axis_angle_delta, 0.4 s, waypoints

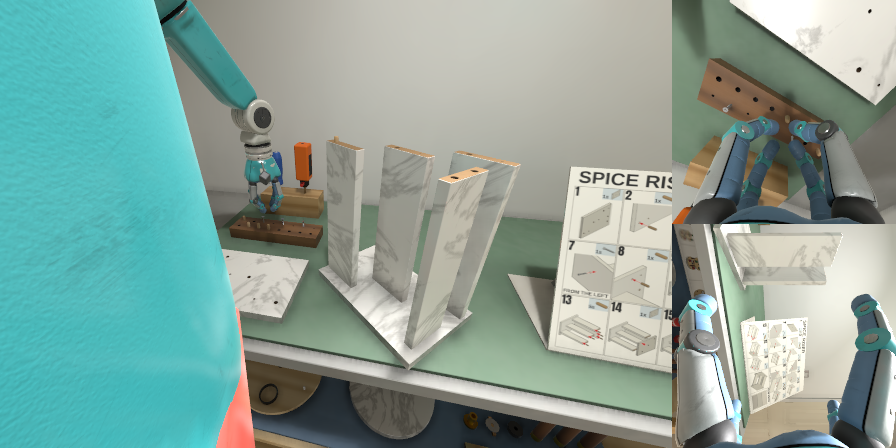R 352 -80 167, 59 81 -1, 57 -41 71, 126, tips 0 -86 115, 86 0 115, 0 86 115, -86 0 115. L 274 670 115, 2 2 -100, -83 -55 -2, 20, tips 0 17 123, 16 0 123, 0 -16 123, -17 0 123. Base. Head 59 30. Camera 123 78 399, 45 74 -50, 86 -52 0

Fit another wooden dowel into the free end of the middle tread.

right position: -0.1 0.0 0.0; rotation: 0.11 -0.19 0.98 0.5; thumb: 0.0 0.0 0.0; index: 0.0 0.0 0.0; middle: 0.0 0.1 -0.1; ring: 0.0 0.0 0.0
left position: -4.2 5.3 -0.5; rotation: 0.02 0.01 -1.00 29.0; gripper: 1.9; thumb: 0.0 0.0 -0.1; index: 0.0 0.0 0.0; middle: 0.0 0.0 0.0; ring: 0.0 0.0 0.0
base: 0.0 0.0 0.0
head: -0.1 0.1
